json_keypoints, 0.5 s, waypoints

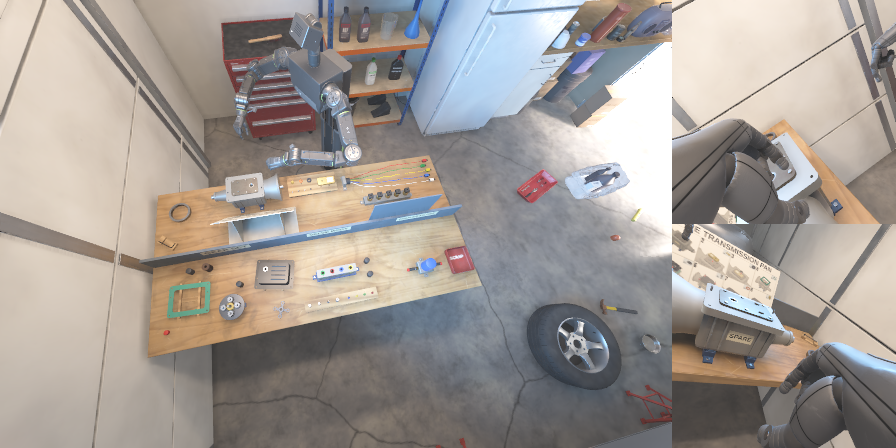R 503 -152 192, 12 31 -94, 89 39 24, 22, tips 13 15 104, 13 64 105, 6 36 62, -8 34 55, -18 33 50. L 515 176 252, 10 -35 -93, -79 54 -29, 21, tips 12 -16 104, 13 -63 105, 5 -36 62, -8 -34 56, -18 -33 50. Base. Camera 826 1002 1447, -27 -25 -93, -75 66 4
{"right": {"points": [488.9, -189.2, 305.2, 484.2, -160.0, 186.9, 521.8, -143.5, 197.1], "thumb": [12.9, 15.1, 104.4], "index": [12.6, 63.5, 105.3], "middle": [5.7, 36.4, 62.2], "ring": [-8.4, 34.3, 55.0], "little": [-17.9, 33.1, 50.2]}, "left": {"points": [502.7, 218.7, 363.4, 498.1, 187.5, 245.8, 530.9, 165.4, 257.6], "thumb": [12.4, -15.9, 104.2], "index": [12.7, -63.4, 105.5], "middle": [4.8, -36.1, 61.8], "ring": [-8.3, -33.7, 55.8], "little": [-18.2, -32.7, 50.5]}, "base": [0.0, 0.0, 0.000]}

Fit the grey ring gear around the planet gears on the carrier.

{"right": {"points": [488.9, -189.4, 305.1, 484.0, -160.3, 186.8, 522.0, -143.5, 197.1], "thumb": [12.9, 14.6, 104.4], "index": [12.6, 62.9, 105.3], "middle": [5.7, 36.4, 62.3], "little": [-17.7, 33.1, 50.3]}, "left": {"points": [502.6, 218.6, 363.4, 498.3, 187.3, 245.9, 530.8, 165.4, 257.6], "thumb": [12.9, -16.2, 104.4], "index": [12.7, -63.4, 105.4], "middle": [4.7, -36.2, 61.9], "ring": [-7.8, -33.7, 55.4], "little": [-17.9, -32.7, 50.8]}, "base": [95.4, -43.0, 0.028]}
